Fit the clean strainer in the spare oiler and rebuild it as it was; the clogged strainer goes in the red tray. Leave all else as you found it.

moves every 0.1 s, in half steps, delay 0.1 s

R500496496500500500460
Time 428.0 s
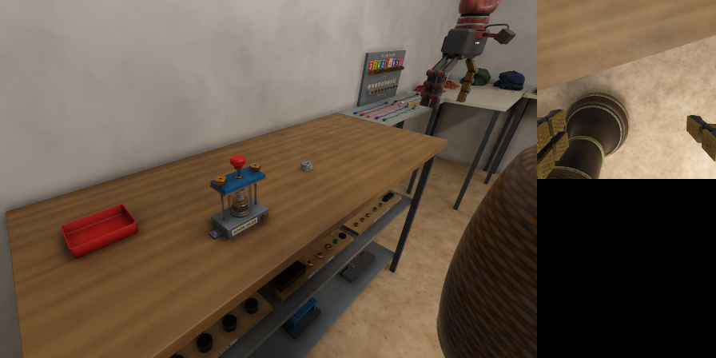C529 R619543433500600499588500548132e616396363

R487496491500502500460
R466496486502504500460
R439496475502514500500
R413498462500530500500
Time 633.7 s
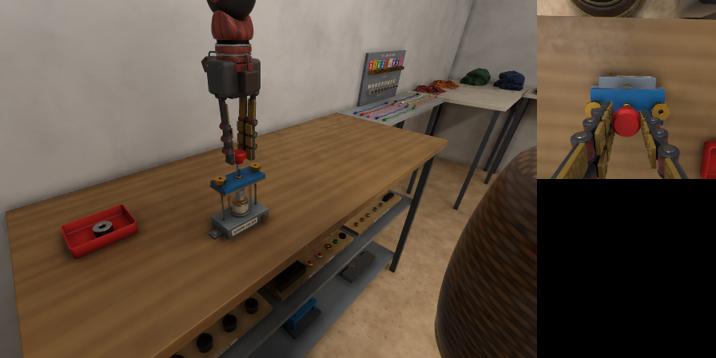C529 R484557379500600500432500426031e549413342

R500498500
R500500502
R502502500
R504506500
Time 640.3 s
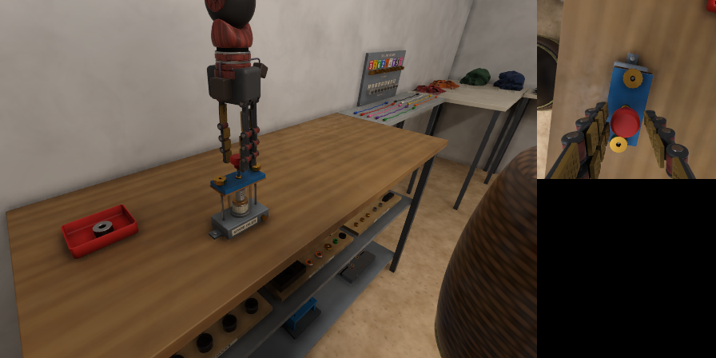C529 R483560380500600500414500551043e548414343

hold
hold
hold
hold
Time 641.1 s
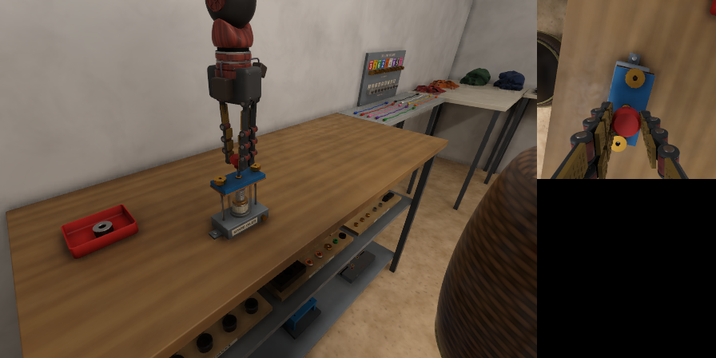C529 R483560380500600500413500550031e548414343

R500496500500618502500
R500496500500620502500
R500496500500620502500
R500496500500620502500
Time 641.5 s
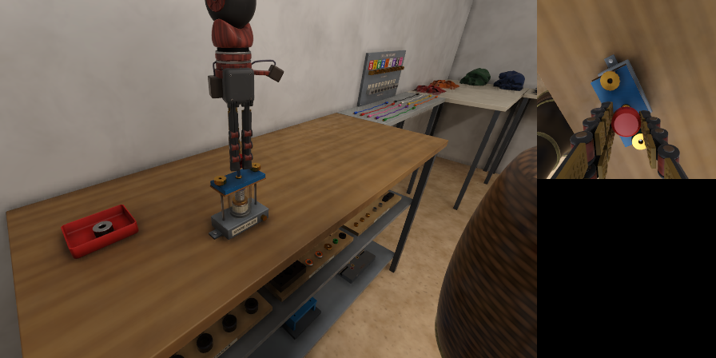C529 R483560379500600500487500599031e547415343

R500496500500622502500
R500496500500622502500
R500496502500620502500
R500496502500620502500
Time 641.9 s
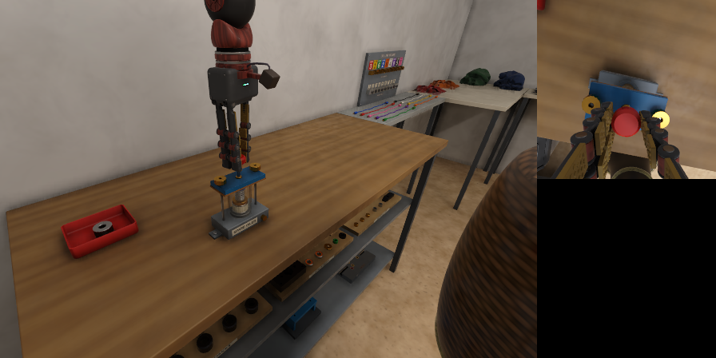C529 R483560379501600500561500579031e547415343

R500496502500622502500
R500496502500622502500
R500496502502620502500
R500496502502620502500
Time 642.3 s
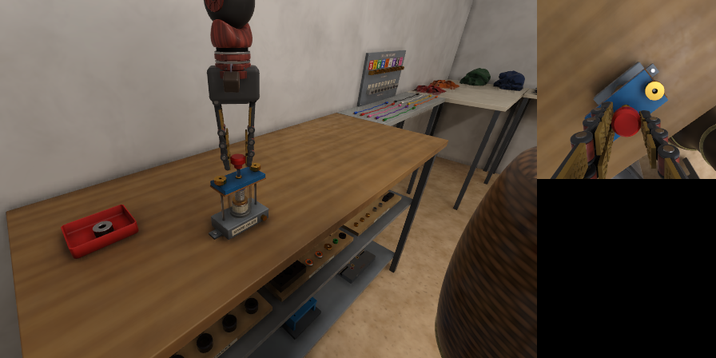C529 R483560379501600499600499502031e547415344

R500496502502622502500
R502496504502622502500
R502496504502620502500
R502496502502620502500
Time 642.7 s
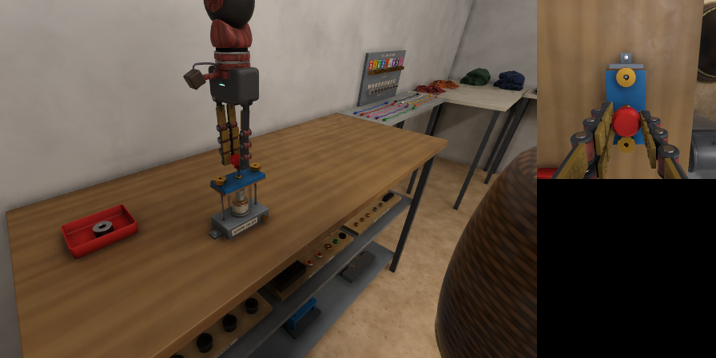C529 R483560379500600499564499423031e547415344

R502496502502622502500
R502496502502614502512
R504496502502570500500
R504496502502526500500
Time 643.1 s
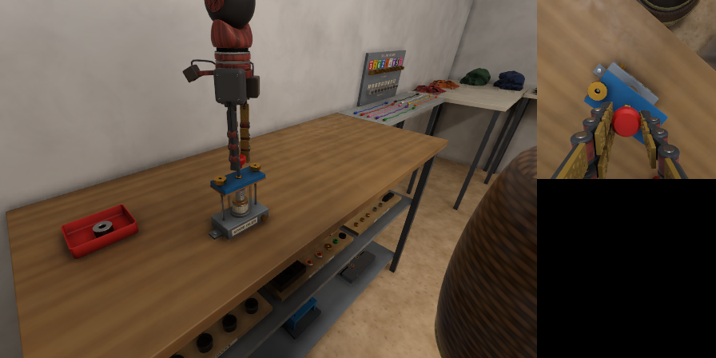C529 R483560379500600499481499402031e547415344

hold
hold
hold
R502496498500490500500
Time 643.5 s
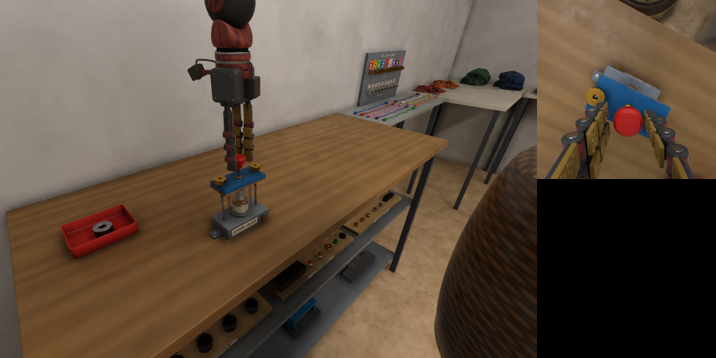C529 R483560380500600500470500405043e547415343

R502496498500450500500
R504496500500406500500
R504496500500386500500
R504496500500382500500
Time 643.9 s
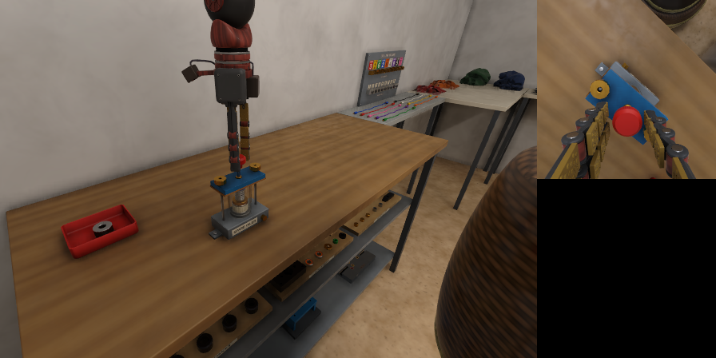C529 R483560380500600500507500400043e547415343

R502496498500380500500
R502496498500380500500
R504496500500380500500
R504498500500382500500
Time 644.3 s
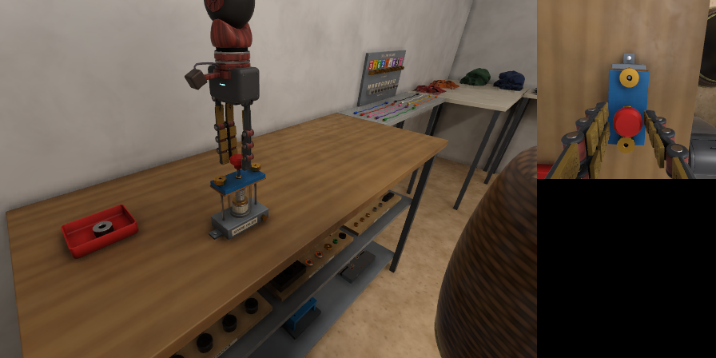C529 R483560380500600500582500443043e547415343

R504498500500382500500
R504496500500380500500
R502496500500380500500
R502496500500382500500
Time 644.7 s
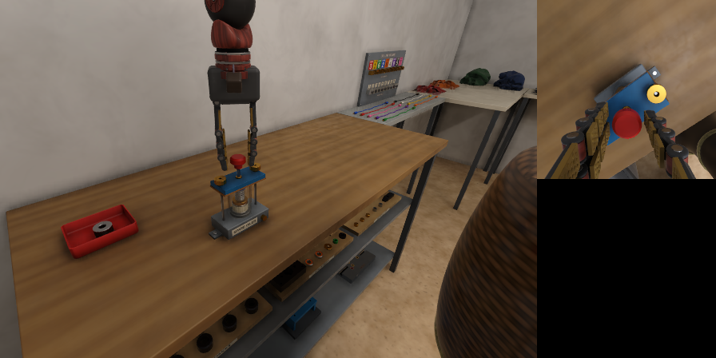C529 R483560380500600500596500529043e547415343

R504496498500382500500
R504496500500380500500
R504496500502380500500
R502496500502382500500
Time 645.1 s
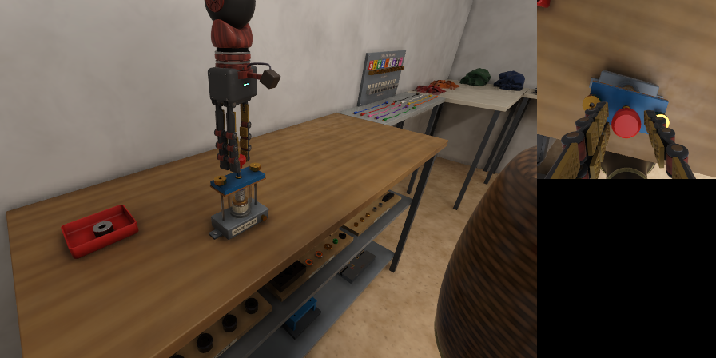C529 R483560380500600500537500593043e547415343

R502496498500382500500
R502496498500380500500
R504496500500380500500
R504496500500390500477
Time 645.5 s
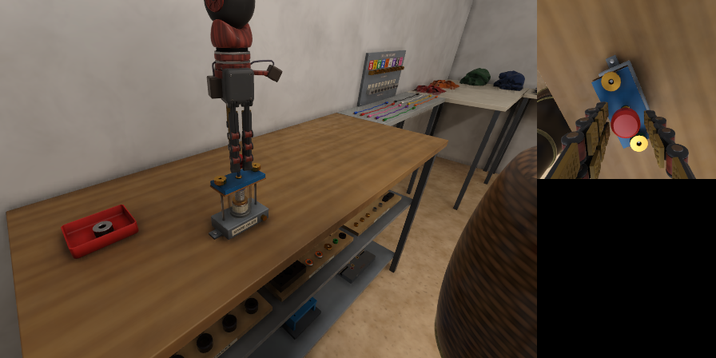C529 R483560380500600500451500587043e547415343

R504496500500432500500
R502496500500476500500
Re500512500
hold
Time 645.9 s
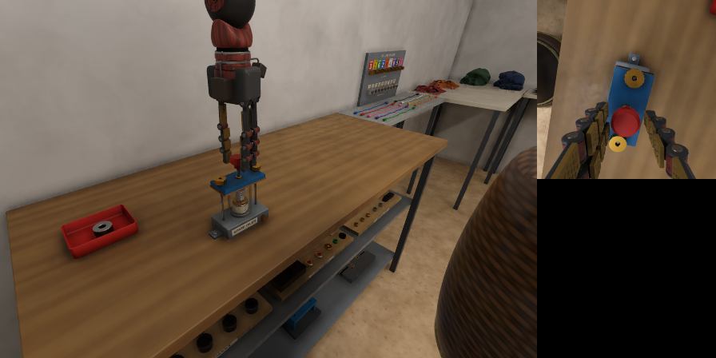C529 R483560380500600500413500550042e547415343

R504496498
R502496500500500502500
hold
hold
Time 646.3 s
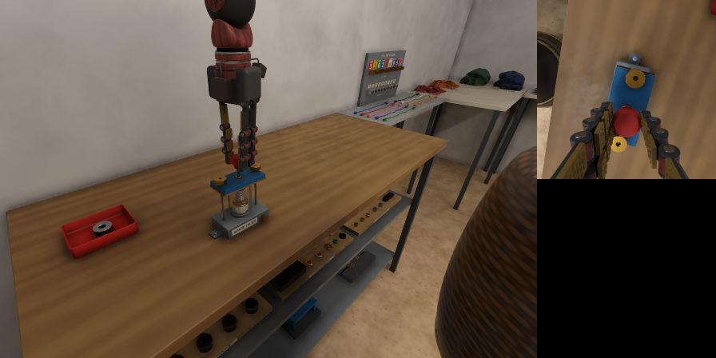C529 R483560380500600500413500550032e548415343

hold
R502496500500508500500
R502496500500550500500
R502496500500594502500
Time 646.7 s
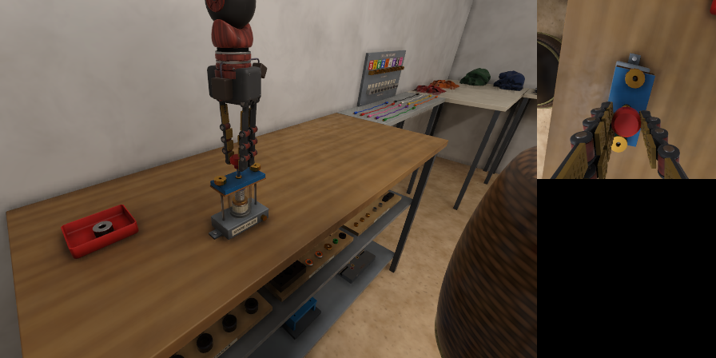C529 R483560380500600500414501552031e548415343

R500496500500614502500
R500496500500620500500
R500496500500620502500
R500496500500620502500
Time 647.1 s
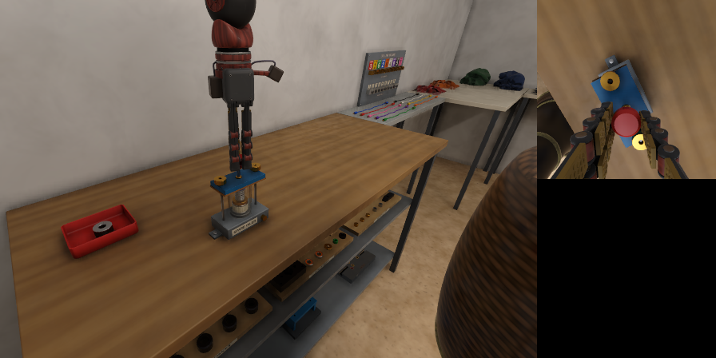C529 R483560379500600500487500599031e548415343

R500496500500620500500
R500496500500620502500
R500496502500620502500
R500496502500620500500
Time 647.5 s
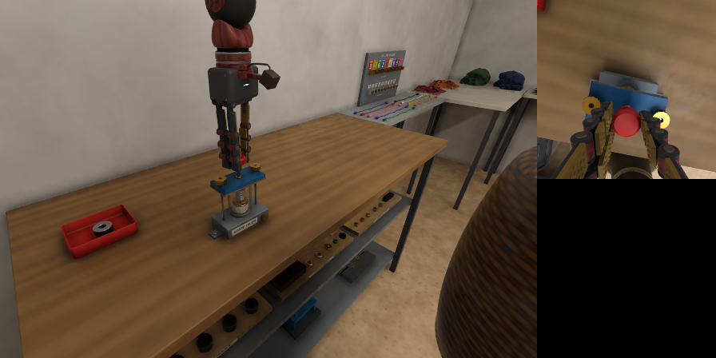C529 R483560379500600500561500579031e548415343

R500496502500620502500
R500496502500620502500
R500496502500620500500
R500496502500620502500
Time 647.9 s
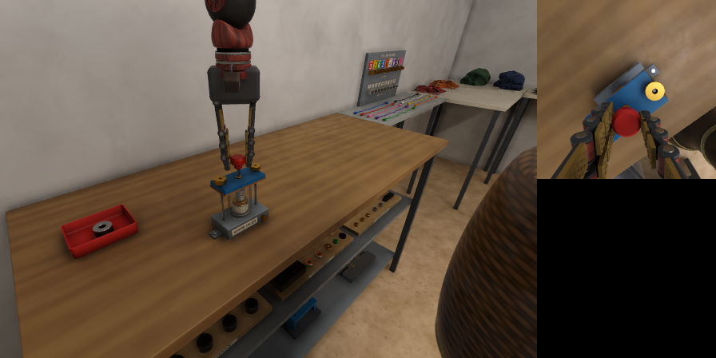C529 R483560379500600500600500501031e548415343

R502496502500620502500
R502496502500620500500
R502496502500620500500
R502496502500620502500
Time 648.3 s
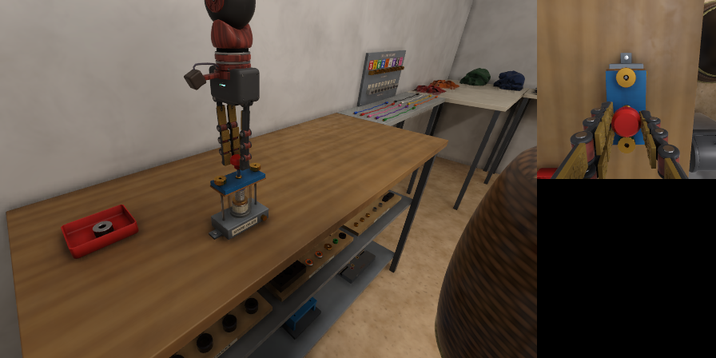C529 R483561379500600500563500423031e547415343

R502496502500620502500
R502496502500610500512
R502496502500570500500
hold
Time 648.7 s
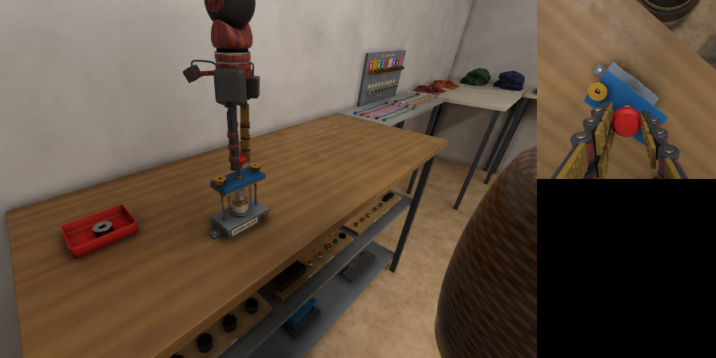C529 R483561379500600500482500402031e547415343

hold
hold
hold
hold
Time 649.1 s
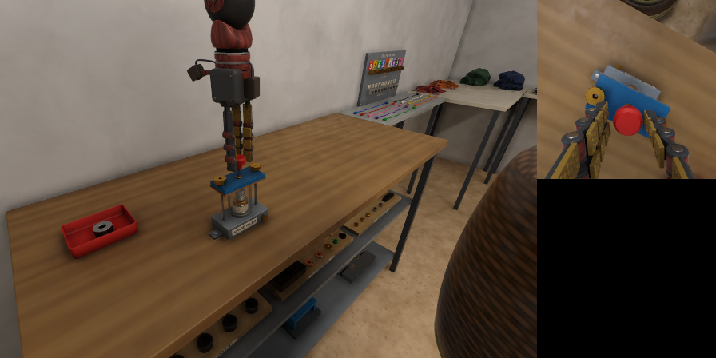C529 R483561380500600500471500404043e547415344

hold
hold
hold
R504498500500452500500
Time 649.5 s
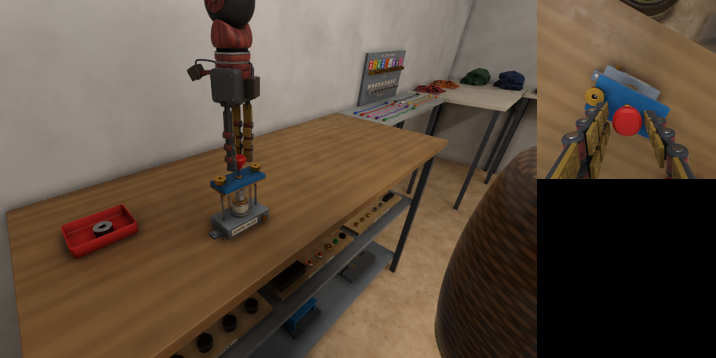C529 R483561380500600500471500404043e547415343

R504496498500402500500
R504496498500384500500
R502496500500382502500
R504496500500382502500
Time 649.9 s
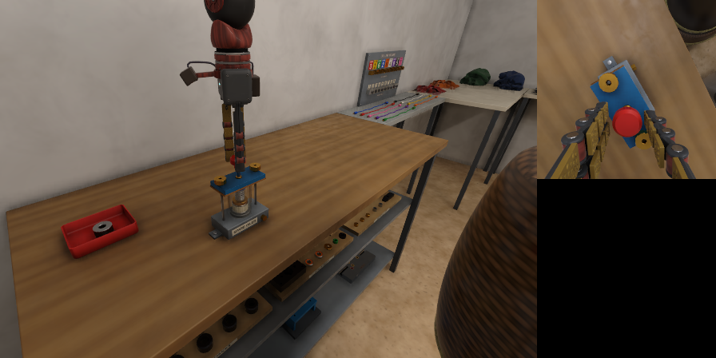C529 R483561380500600500538500408043e547415343

R504496500502382500500
R504496500502382500500
R504498498500382500500
R504496498500382498500
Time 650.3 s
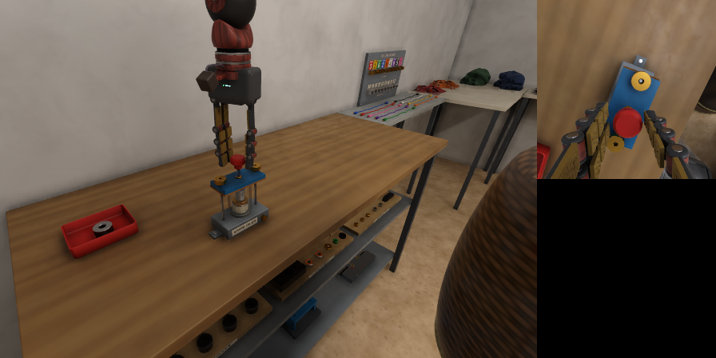C529 R483561380500600500596501472043e548415343

R504496500500382498500
R502496500500382500500
R502496500500382500500
R502496500500382500500
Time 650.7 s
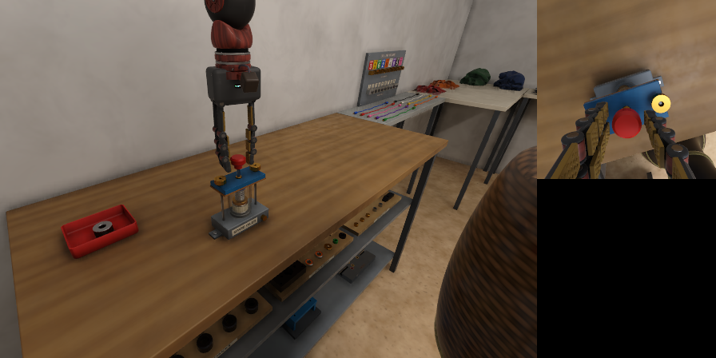C529 R483561380500600500582500557043e548415343

R502496500500384500500
R504496500500384502500
R504496500500382502500
R504496500502382500500
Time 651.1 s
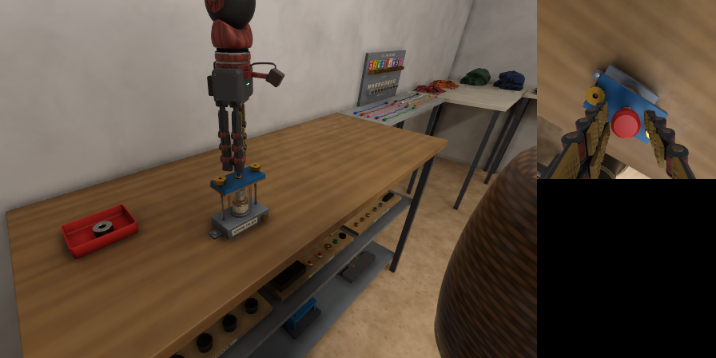C529 R483561380500600500508500600043e548415343

R502496498502382500500
R502496498500382500500
R504498500500390500484
R504498500500432500500
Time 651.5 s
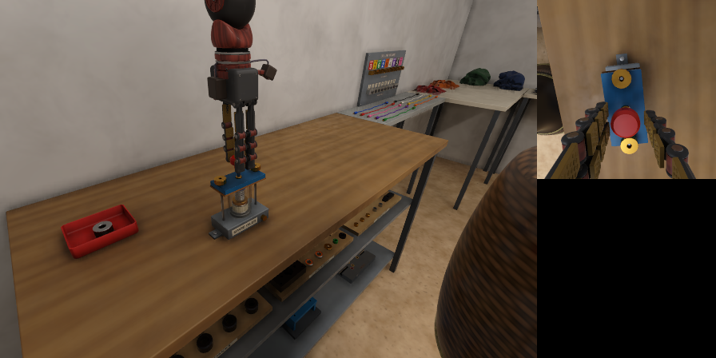C529 R483560380500600500428500570043e548415343

R504496500500476500500
hold
hold
hold
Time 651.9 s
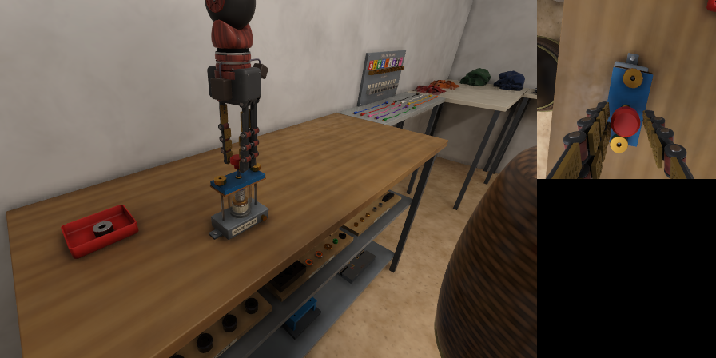C529 R483561380500600500416500554038e548415343

hold
hold
R500496500502508502500
R500496500502544502495
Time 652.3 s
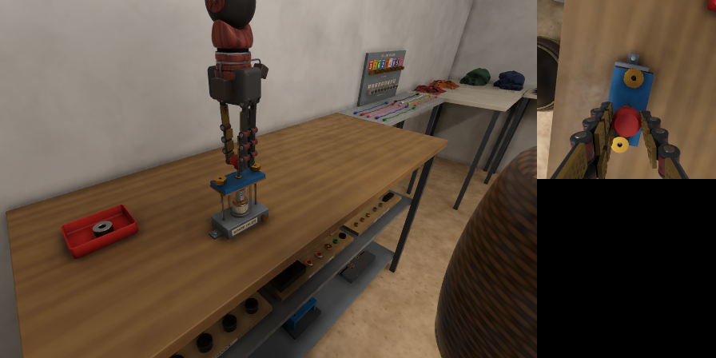C529 R483561380500600500416500554032e547415344

R500496500500586500500
R500496500500606502500
R500496500500608502500
R500496500500608502500
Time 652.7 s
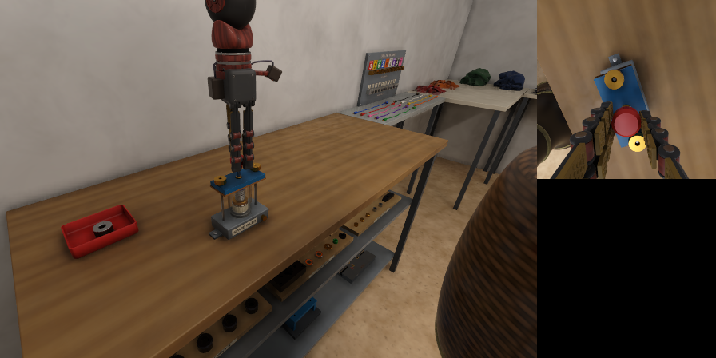C529 R483561379500600500464500593032e547415343

R500496500500610502500
R500496500500610502500
R500496500500610502500
R500496502500610502500
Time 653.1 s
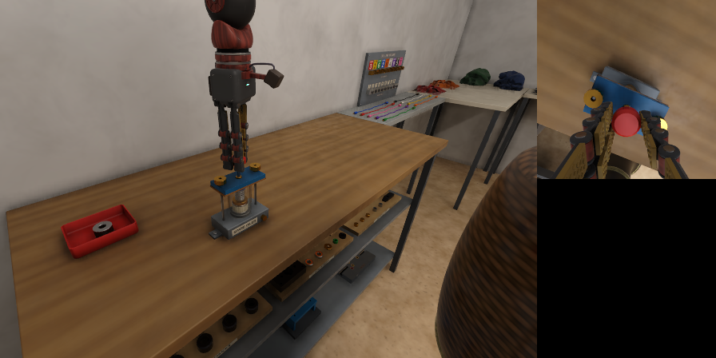C529 R483561379500600500552500586032e547415343

R500496502500610502500
R500496502500608502500
R500496502500608502500
R500496502502610502500
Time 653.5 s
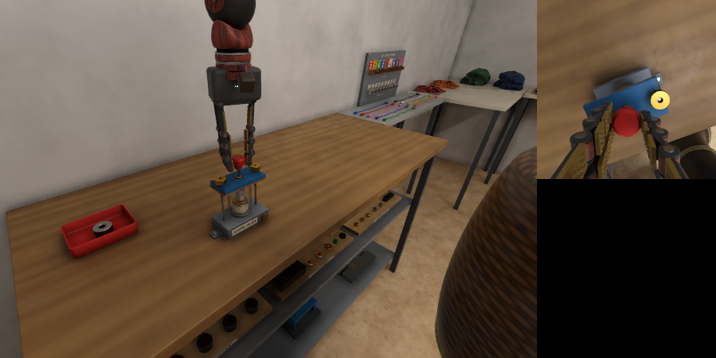C529 R483561379500600499595500532032e547415344

R500496502502610502500
R500496502500610502500
R502496502500610502500
R502496502500610502500
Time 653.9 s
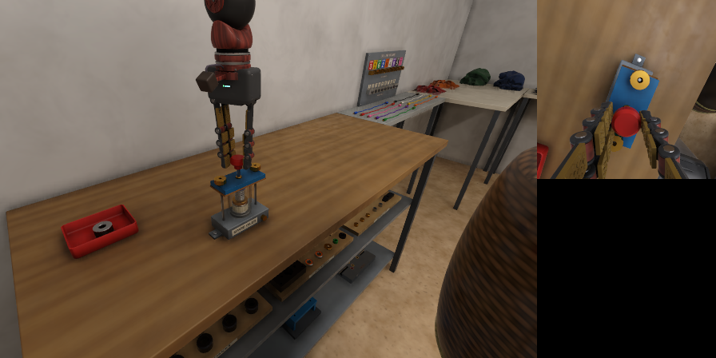C529 R483561379500600500588500452032e547415344

R502496502500606502500
R502496502502590500500
R502496502500574500500
R502496502500566502500
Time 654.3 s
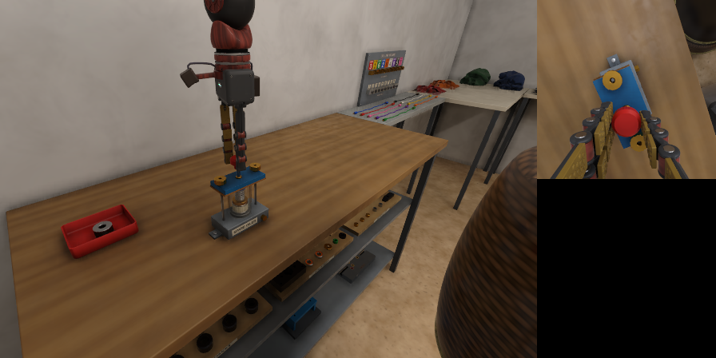C529 R483561379500600500535500406032e547415343

R502496502502562502500
R502496502500540500500
hold
hold
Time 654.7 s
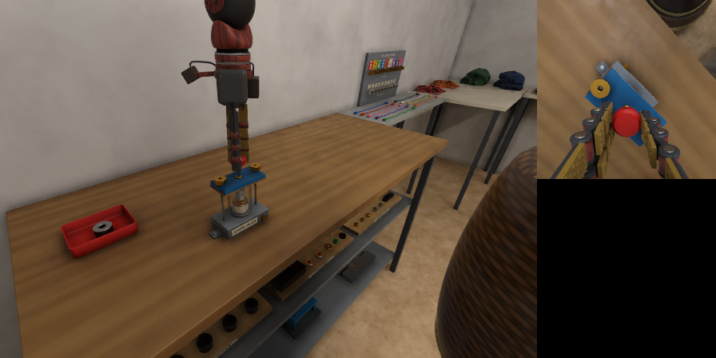C529 R483561379500600499502499400032e547415344

R504496500500500500500
hold
hold
hold
R504496500500500500511
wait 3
